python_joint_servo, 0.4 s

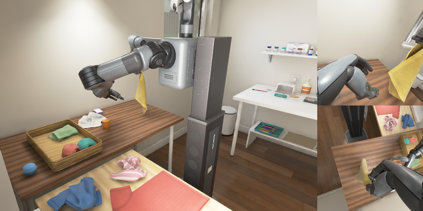R joints 78 48 -66 116 86 -99 -42, 501 -85 1093, 39 -58 -72, -40 59 -70, 0, tips 17 41 121, 24 56 124, 6 56 123, -13 53 121. L joints 31 71 -56 114 111 -16 16, 509 100 933, -21 -79 -58, -97 26 -1, 51, tips 17 -13 124, 27 -80 125, 6 -81 125, -16 -81 121. Torso joints 722. Base. Camera -560 910 1378, 61 -70 -36, -75 -66 2
right.servo_j([1.363, 0.846, -1.147, 2.024, 1.502, -1.727, -0.732])
right.gripper.move(0.000)
right.move_thumb(0.017, 0.041, 0.121)
right.move_index(0.024, 0.056, 0.124)
right.move_middle(0.006, 0.056, 0.123)
right.move_ring(-0.013, 0.053, 0.121)
left.servo_j([0.540, 1.234, -0.979, 1.981, 1.943, -0.287, 0.274])
left.gripper.move(0.051)
left.move_thumb(0.017, -0.013, 0.124)
left.move_index(0.027, -0.080, 0.125)
left.move_middle(0.006, -0.081, 0.125)
left.move_ring(-0.016, -0.081, 0.121)
torso.move(0.722)
base.move(0.000, 0.000, 0.000)

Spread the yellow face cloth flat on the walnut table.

right.servo_j([1.354, 0.870, -1.146, 2.058, 1.486, -1.712, -0.919])
right.move_thumb(0.018, 0.048, 0.119)
right.move_index(0.024, 0.050, 0.122)
left.servo_j([0.524, 1.168, -0.917, 1.911, 1.998, -0.386, 0.182])
left.move_index(0.027, -0.081, 0.125)
left.move_middle(0.006, -0.080, 0.125)
left.move_ring(-0.016, -0.080, 0.121)
